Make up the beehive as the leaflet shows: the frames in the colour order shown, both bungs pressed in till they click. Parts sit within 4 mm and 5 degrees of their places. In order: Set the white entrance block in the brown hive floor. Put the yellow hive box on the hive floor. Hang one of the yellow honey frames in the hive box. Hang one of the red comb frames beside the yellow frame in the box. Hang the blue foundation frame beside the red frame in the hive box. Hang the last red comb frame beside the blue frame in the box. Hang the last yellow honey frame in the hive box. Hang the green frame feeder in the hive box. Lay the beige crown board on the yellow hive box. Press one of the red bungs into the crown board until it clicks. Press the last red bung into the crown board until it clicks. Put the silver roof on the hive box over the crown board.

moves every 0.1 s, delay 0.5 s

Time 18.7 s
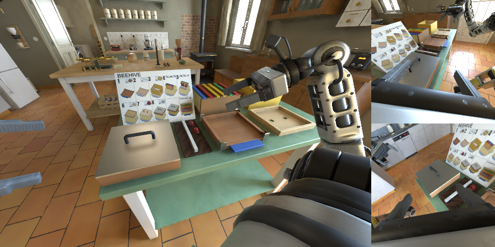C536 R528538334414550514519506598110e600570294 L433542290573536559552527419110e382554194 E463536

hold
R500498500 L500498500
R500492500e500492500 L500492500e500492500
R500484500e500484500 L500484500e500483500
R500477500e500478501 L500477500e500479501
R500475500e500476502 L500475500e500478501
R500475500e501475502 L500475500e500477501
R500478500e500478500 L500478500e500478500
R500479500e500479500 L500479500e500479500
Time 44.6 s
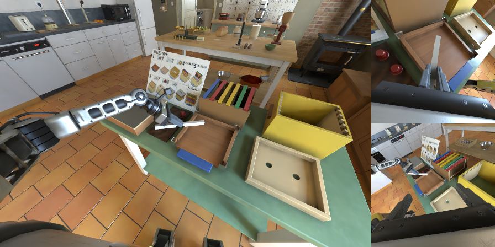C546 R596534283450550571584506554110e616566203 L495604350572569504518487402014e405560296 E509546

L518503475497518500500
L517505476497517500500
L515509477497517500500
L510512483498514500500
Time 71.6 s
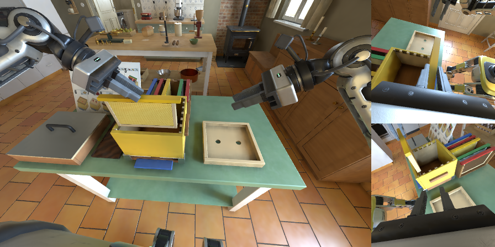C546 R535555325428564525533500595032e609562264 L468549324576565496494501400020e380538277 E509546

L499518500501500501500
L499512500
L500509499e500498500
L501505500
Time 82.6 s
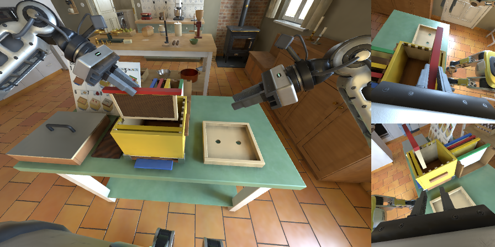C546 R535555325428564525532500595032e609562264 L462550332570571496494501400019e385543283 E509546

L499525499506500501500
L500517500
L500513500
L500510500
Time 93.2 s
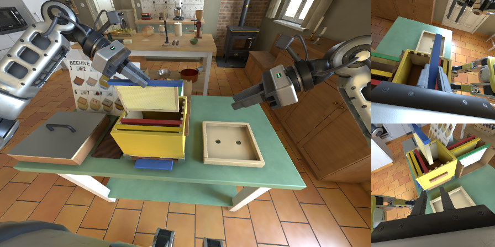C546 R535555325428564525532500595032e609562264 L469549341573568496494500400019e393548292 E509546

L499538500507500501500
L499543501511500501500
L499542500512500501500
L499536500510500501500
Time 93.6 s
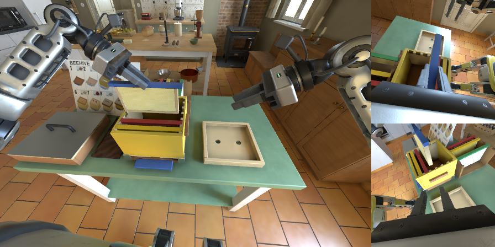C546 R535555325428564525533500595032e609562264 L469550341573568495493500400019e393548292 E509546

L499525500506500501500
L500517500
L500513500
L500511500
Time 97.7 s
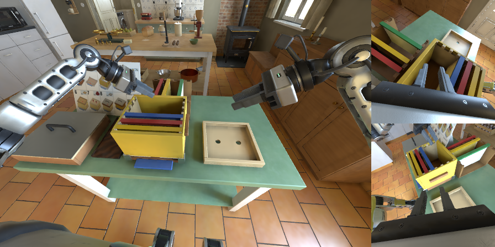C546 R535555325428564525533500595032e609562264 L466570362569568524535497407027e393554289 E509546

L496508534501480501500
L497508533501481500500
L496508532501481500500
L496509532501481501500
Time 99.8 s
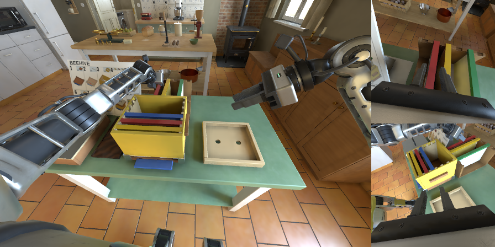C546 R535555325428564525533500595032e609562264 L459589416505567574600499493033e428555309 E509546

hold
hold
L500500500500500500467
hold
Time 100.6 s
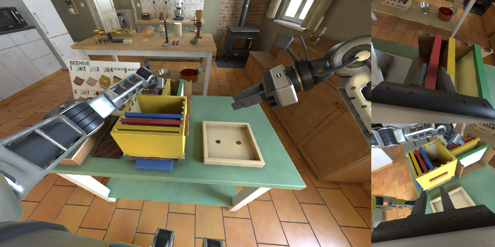C546 R535555325428564525533500595032e609562264 L460596416504567574600500494033e430558309 E509546

L500473500
L500458500
L500450500
L500445500
L500446500500501500500
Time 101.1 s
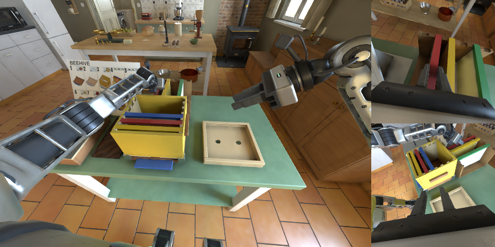C546 R535555325428564525532500595032e609562264 L460596416504567574600500494019e430558309 E509546

L501452499500504500500
L502459498500508500500
L502467493501513500500
L502473486501517500500
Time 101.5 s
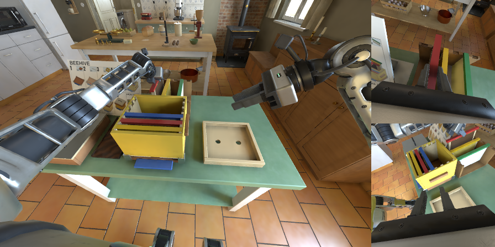C546 R535555325428564525532500595032e609562264 L460579416504567574600500494019e427552310 E509546

L502480480500519500500
L502483476500520500500
L503487473500520500500
L503490471500519500500
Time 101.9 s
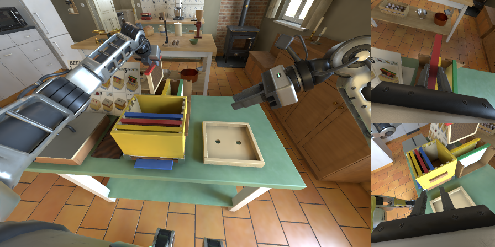C546 R535555325428564525532500595032e609562264 L460558415509567573599500488019e426542312 E509546

L504492469500519499500
L504494468499519499500
L504495468500519500500
L505496468500520500500
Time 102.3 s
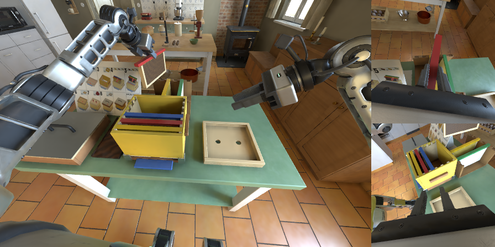C546 R535555325427564525532500595032e609562264 L461548407528567569592501461019e418541310 E509546

L505497468499520500500
L505499468499519500500
L505500467500519500500
L505500467500519500500
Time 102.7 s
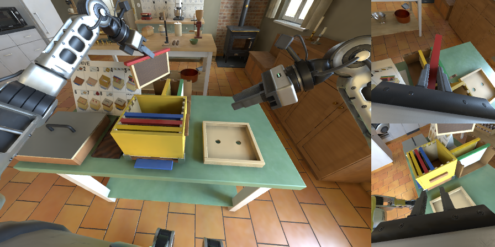C546 R535555325427564525532500595032e609562263 L462544394547567558577500437019e409543305 E509546

L505500467500519500500
L506501467499519500500
L506503467499520500500
L506504468500520499500e500508498
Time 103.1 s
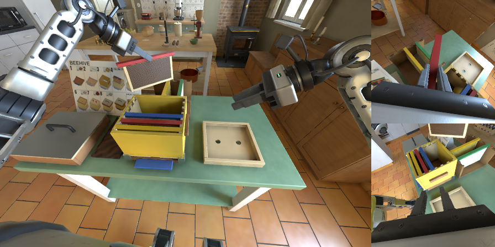C546 R535555325427564525532500595032e609562264 L464543380562567541555500417019e404544302 E509546

L506507470500519499500
L507509472499517500500
L505512481499513500500
L503512491500508500500
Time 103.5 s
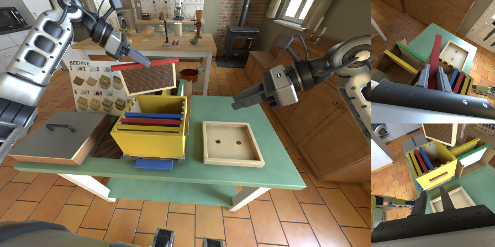C546 R535555325428564525532500595032e609562264 L467543365571567522530501404019e401546299 E509546

L501508497
L500503499500501500500
hold
hold
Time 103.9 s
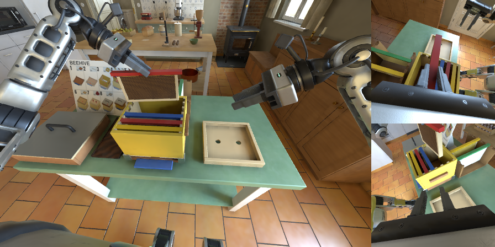C546 R535555325428564525532500595032e609562264 L469546352574567501501500400019e400549298 E509546

L500512501501500500500
L499526501502500501500
L499538500507500501500
L499543500511499501500
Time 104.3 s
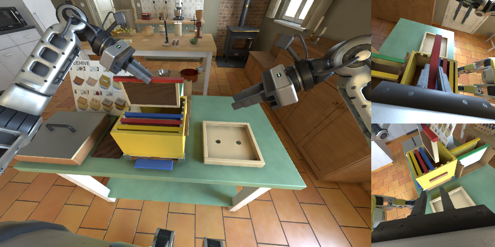C546 R535555325428564525533500595032e609562264 L470549349574567496494500400019e401551297 E509546

L499541500511500501500
L499535500510500501500
L499526500506500501500
L499517500
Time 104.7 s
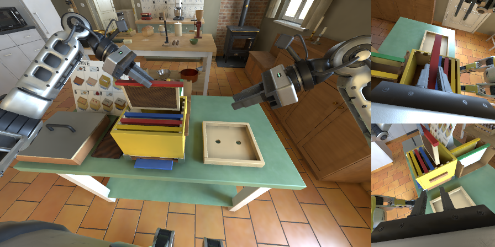C546 R535555325428564525532500595032e609562264 L470555350574567496494502400019e400553296 E509546

L500512500
L500511500
L501507500
L502503500
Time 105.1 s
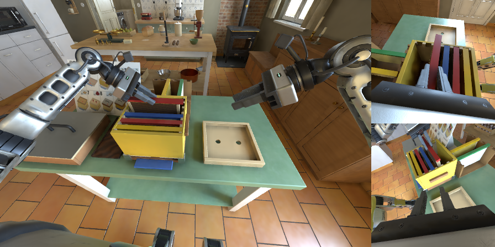C546 R535555325428564525532500595032e609562264 L470573350573568508494518402019e395560287 E509546

L502501500500500499500
L501502500500500498500
L500502500500500498500
L500501499500500498500
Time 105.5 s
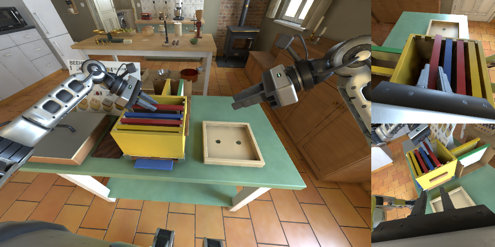C546 R535555325428564525532500595032e609562264 L469579350573568509494519402019e394562285 E509546

L499500498
L499500498
L499501498498500500500
L500502499495500500500
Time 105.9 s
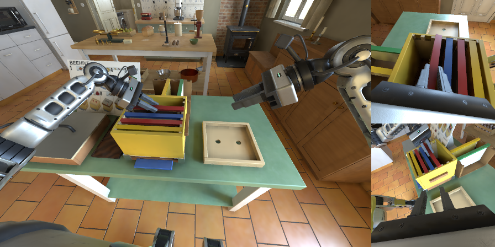C546 R535555325428564525532500595032e609562264 L470580350574567509494519402019e395563285 E509546

L500504499491500501500
L500505500489500501500
L500505500490500501500
L500504500492500500500
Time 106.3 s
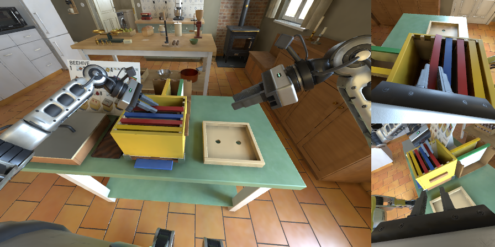C546 R535555325428564525533500595032e609562264 L470581349575566509494520402019e394564284 E509546

L500502500495500500500
hold
hold
L500500500500500500510
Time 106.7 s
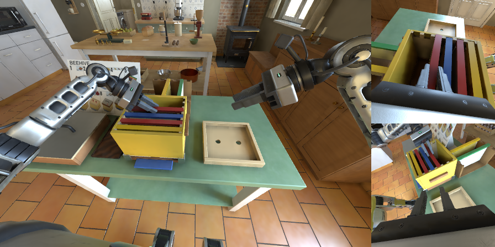C546 R535555325428564525533500595032e609562264 L470582349574567501494508401019e397563287 E509546

L500500500500500500505
hold
hold
L500498500
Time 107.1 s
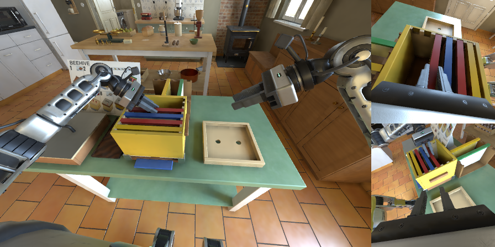C546 R535555325428564525533500595032e609562264 L470583350574567496494500400019e398563289 E509546

L500489500
L500478501500499500500
L500470506498496500500
L500469512496492500500
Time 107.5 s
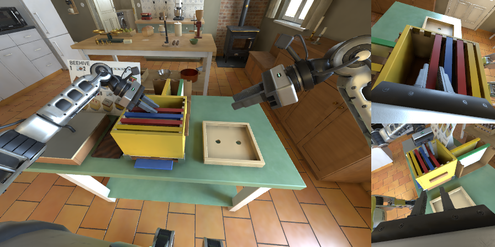C546 R535555325428564525533500595032e609562264 L470583350574567496494500400024e398563289 E509546

L501476520494488500500
L502485528493485501503
L503493533493483501500
L503498534495482500500
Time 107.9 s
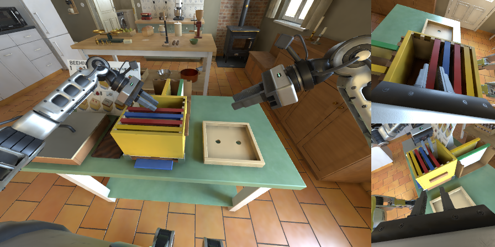C546 R535555325428564525533500595032e609562264 L470578350574567496495500400024e398562290 E509546

L502502533496482500500
L502504533497482501503
L502505533498482501500
L502506532499482501500
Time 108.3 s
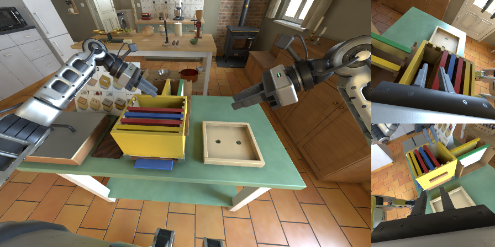C546 R535555325428564525533500595032e609562264 L470567360573568504515490402027e401557295 E509546

L501507530500482502500
L501507529501482502503
L500507528501482501500
L500508527501482502500
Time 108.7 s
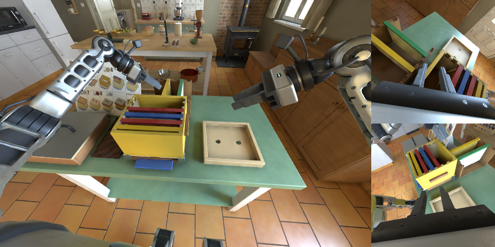C546 R535555325428564525533500595032e609562264 L472568375570569519540485410030e407555300 E509546

L500508527502482502500
L500509526502482502500
L499510525502482502500
L499510523503482503500
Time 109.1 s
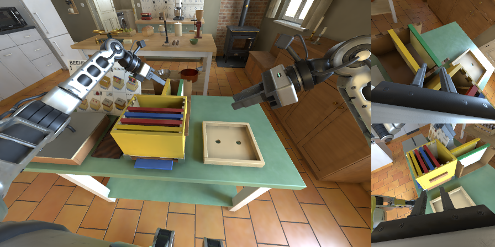C546 R535555325428564525533500595032e609562264 L472571388561571537563485424033e412554304 E509546

L499510522503482503500
L498510521503482503500
L498511519504483503500
L498513518504483503500
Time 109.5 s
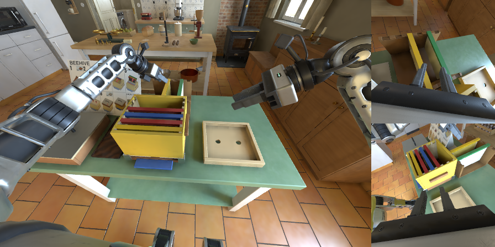C546 R535555325428564525533500595032e609562264 L472575399546571553582488444033e417553306 E509546

L498514515504483503500
L498514511504484503500
L498514506503489502500
L499513503501494501500
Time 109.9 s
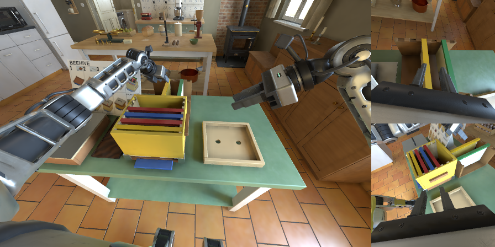C546 R535555325428564525533500595032e609562264 L471580409527570566594494467033e424553309 E509546

L499508501
hold
hold
hold
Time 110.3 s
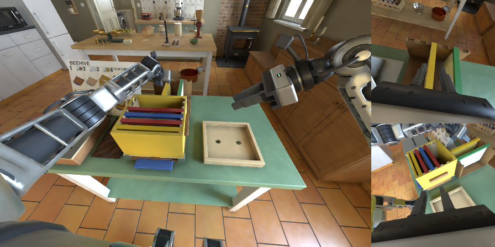C546 R535555325428564525533500595032e608562264 L470586415508567574600499490033e432554311 E509546

L500506499501500500500
L501512499
L501517500
L501516500
L500510500
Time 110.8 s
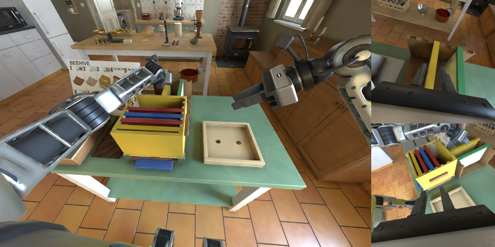C546 R535555325428564525532500595032e609562264 L470589415505567574600500494033e434555311 E509546

L499503500
hold
L500500500500500500467
L500500500
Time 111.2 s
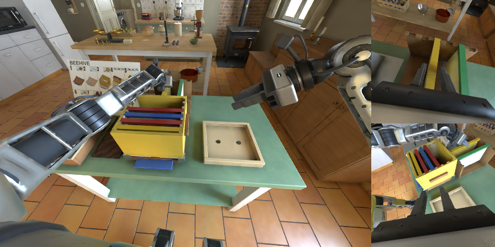C546 R535555325428564525533500595032e609562264 L470593415505566575600500494033e435557310 E509546

hold
hold
L500498500
L500487500
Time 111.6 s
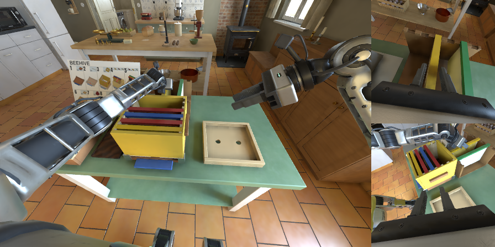C546 R535555325428564525533500595032e609562264 L470596415505566575600500494033e435558310 E509546

L500473500
L500456500
L501446500
L500442500
L500444500
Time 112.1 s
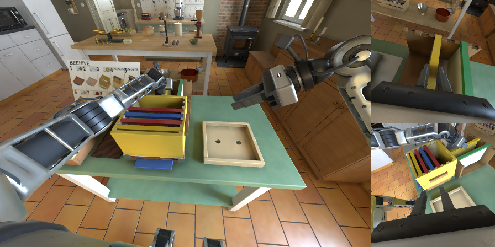C546 R535555325428564525532500595032e609562264 L470596415505566575600500494020e435558310 E509546

L500450499501503500500
L502458498501508500500
L502467494501513500500
L501474490501517500500
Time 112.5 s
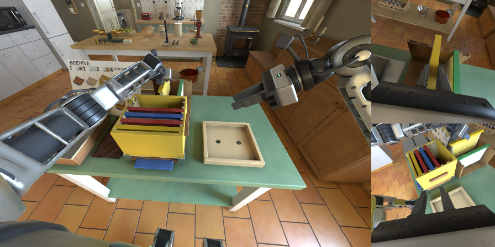C546 R535555325428564525532500595032e609562264 L470580415505566575600500494020e433551311 E509546

L500481484500519500500
L499484480500519500500
L499488477501519500500
L498491476501519499500
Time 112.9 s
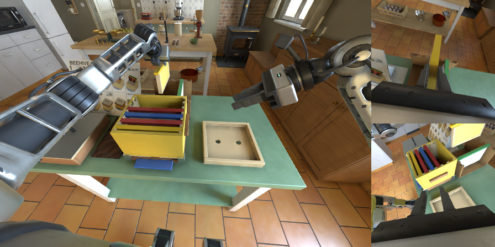C546 R535555325427564525532500595032e609562264 L470560415507566575600500490020e431542313 E509546

L498494474500519499500
L498494473500519500500
L499496473500519500500
L499496473500519500500
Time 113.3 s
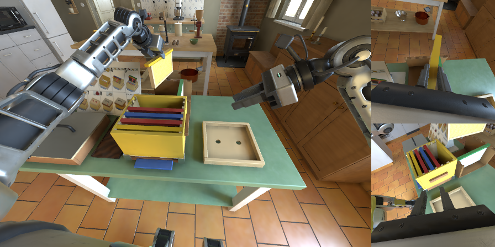C546 R535555324427564525532500595032e609562263 L471549408529566569592500461020e423541311 E509546

L498497472500519500500
L498498472500519500500
L499499472500519500500
L500499472500519500500
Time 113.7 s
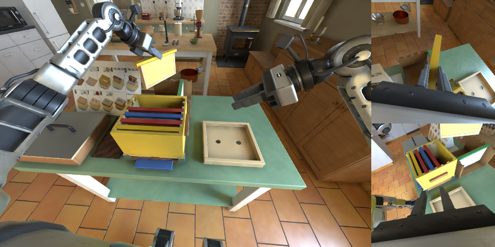C546 R535555324427564525532500595032e609562263 L470546397548566558577500436020e414543308 E509546

L500499471500519500500
L500499471500519499500
L500501471500519499500
L501502472500519500500
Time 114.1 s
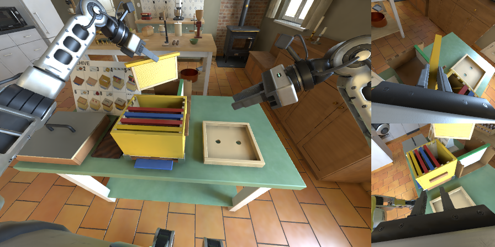C546 R535555325427564525532500595032e609562263 L469545386561566544559500419020e408544304 E509546

L502503472499519500500
L503504474499518500500
L503508483500513500500
L502510492500507500500
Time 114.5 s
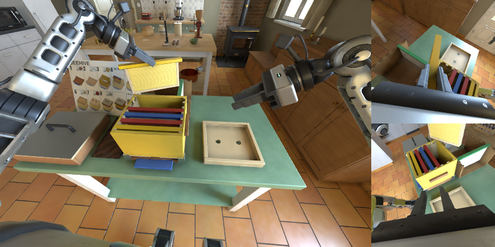C546 R535555325428564525532500595032e609562264 L469545372572566522529501404020e405545303 E509546

L501507497500503500500
hold
hold
hold
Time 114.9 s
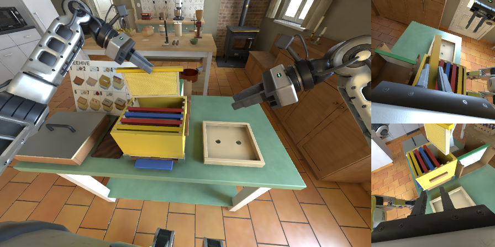C546 R535555325428564525532500595032e609562264 L470546360575566501501500400020e405546302 E509546

L499511500
L499525500502501500500
L499538500507501500500
L499542500511500501500
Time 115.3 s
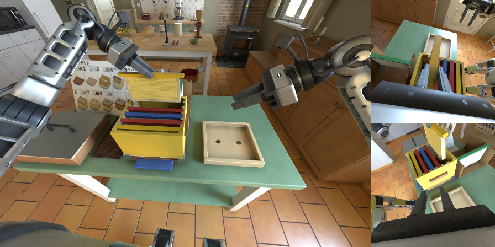C546 R535555325428564525533500595032e609562264 L470549358575566496494500400020e405548302 E509546

L499541499511500501500e491523482
L499534499510500501500
L499525500
L499516500502500500500
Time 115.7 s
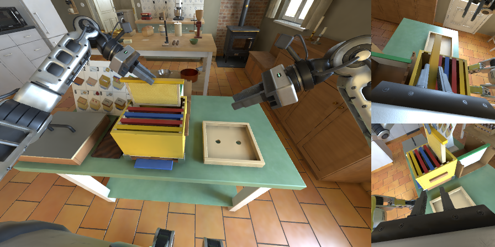C546 R535555324428564525533500595032e609562263 L470557358575566497493503400020e404550300 E509546

L500512500
L500510499
L501506499
L502502500
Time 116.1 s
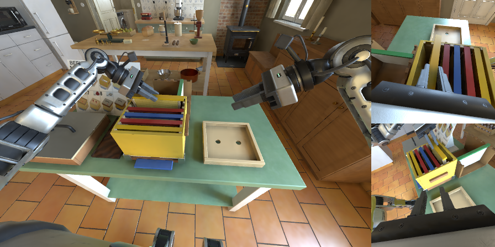C546 R535555325427564525532500595032e609562263 L470574358574567508493519402020e400560293 E509546

L502500500500500499500
L501501500500500498500
L500501499500500497500
hold
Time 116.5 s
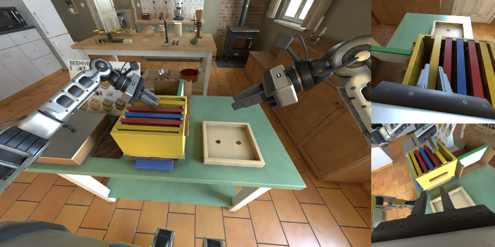C546 R535555325428564525532500595032e609562263 L470580358574567508493519402020e400562291 E509546

L499499498
L499499498
L499500498498500500500
L499501498495500500500
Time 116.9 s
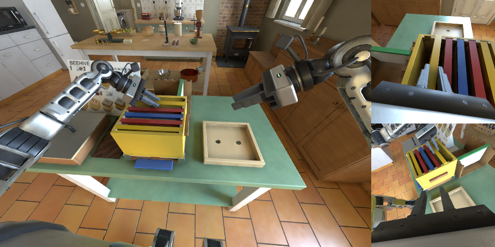C546 R535555325428564525533500595032e609562263 L471581358575565508494519402020e400563291 E509546

L499503498491500500500
L499505499489500500500
L500505499489500501500
L500503499492500501500
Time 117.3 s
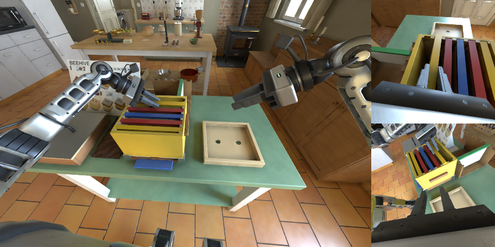C546 R535555324428564525533500595032e609562263 L470581358576565508494519402020e400564290 E509546

L500501499496500500500
hold
hold
L500500500499500500510
